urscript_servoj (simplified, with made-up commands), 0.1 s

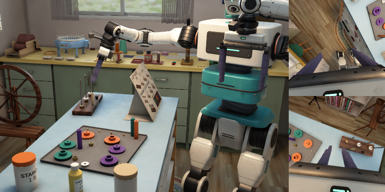R joints 121 108 -106 114 -112 94 55, 336 -603 969, 23 -30 -93, -78 -63 1, 44. L joints 122 39 -96 102 -62 99 -116, 410 161 1102, 0 0 -100, 0 -100 0, 128. Torso joints 348. Base. Camera 1489 536 1419, -77 -55 -32, -59 81 1
right: servoj([2.1090, 1.8810, -1.8542, 1.9921, -1.9556, 1.6389, 0.9603])
right: rq_move(168)
left: servoj([2.1357, 0.6762, -1.6778, 1.7846, -1.0872, 1.7200, -2.0191])
left: rq_move(0)
set_torso([0.348])
set_base([0.000, 0.000, 0.0000])

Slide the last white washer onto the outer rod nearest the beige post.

right: servoj([2.0491, 1.8394, -1.9495, 2.0322, -1.9694, 1.4930, 1.0036])
set_base([0.000, 0.000, -0.0002])
